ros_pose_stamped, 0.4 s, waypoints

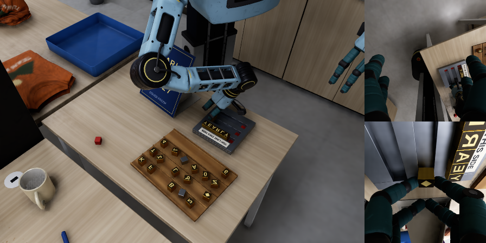R 197 -177 51, -35 -26 -90, 38 -92 11, 17, tips 18 -15 131, 19 18 131, -19 7 127, -19 -7 127. L 511 38 360, 0 0 -100, 0 -100 0, 112, tips 19 66 131, 19 -66 131, -19 -66 131, -19 66 131. Base. Camera 811 -626 836, -59 32 -75, 47 88 0
right_pose: {position: {x: 0.1973, y: -0.1772, z: 0.0509}, orientation: {x: 0.958, y: 0.177, z: -0.202, w: 0.097}}
right_gripper: {position: 0.0167}
right_thumb: {thumb_x: 0.0185, thumb_y: -0.0150, thumb_z: 0.1310}
right_index: {index_x: 0.0186, index_y: 0.0179, index_z: 0.1313}
right_middle: {middle_x: -0.0186, middle_y: 0.0066, middle_z: 0.1274}
right_ring: {ring_x: -0.0186, ring_y: -0.0067, ring_z: 0.1273}
left_pose: {position: {x: 0.5108, y: 0.0382, z: 0.3605}, orientation: {x: -1.000, y: 0.000, z: 0.001, w: 0.001}}
left_gripper: {position: 0.1117}
left_thumb: {thumb_x: 0.0186, thumb_y: 0.0661, thumb_z: 0.1310}
left_index: {index_x: 0.0186, index_y: -0.0661, index_z: 0.1310}
left_middle: {middle_x: -0.0186, middle_y: -0.0661, middle_z: 0.1310}
left_ring: {ring_x: -0.0186, ring_y: 0.0662, ring_z: 0.1310}
base: {forward: 0.0000, left: 0.0000, turn_left: 0.000}

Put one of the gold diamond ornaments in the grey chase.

right_pose: {position: {x: 0.1960, y: -0.1833, z: 0.0437}, orientation: {x: 0.958, y: 0.189, z: -0.212, w: 0.044}}
right_gripper: {position: 0.0014}
right_thumb: {thumb_x: 0.0185, thumb_y: -0.0054, thumb_z: 0.1274}
right_index: {index_x: 0.0186, index_y: 0.0021, index_z: 0.1253}
right_middle: {middle_x: -0.0186, middle_y: 0.0036, middle_z: 0.1262}
right_ring: {ring_x: -0.0186, ring_y: -0.0037, ring_z: 0.1261}
left_pose: {position: {x: 0.5106, y: 0.0381, z: 0.3605}, orientation: {x: -1.000, y: 0.000, z: 0.001, w: 0.001}}
base: {forward: 0.0000, left: 0.0001, turn_left: 0.000}
